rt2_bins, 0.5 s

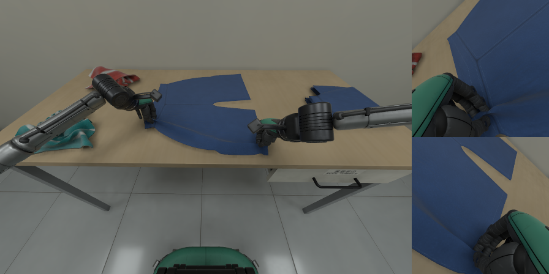R 481 -187 824, -1 1 -100, 100 0 -1, 0, tips 14 47 120, 18 59 126, 4 57 124, -12 53 122, -28 55 109. L 607 221 819, 0 0 -100, -100 0 0, 0, tips 17 -44 122, 22 -60 126, 4 -58 125, -13 -54 122, -28 -55 109. Base. Head 0 35. Camera 190 0 1195, 66 0 -75, 0 -100 0

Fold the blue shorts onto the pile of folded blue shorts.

0 128 128 151 128 128 128 255 129 129 127 128 128 128 128 127 128 128 128 128 128 127 128 122 128 139 128 128 128 255 128 127 128 129 129 127 128 129 128 128 129 127 128 129 128 128 128 128 128 128
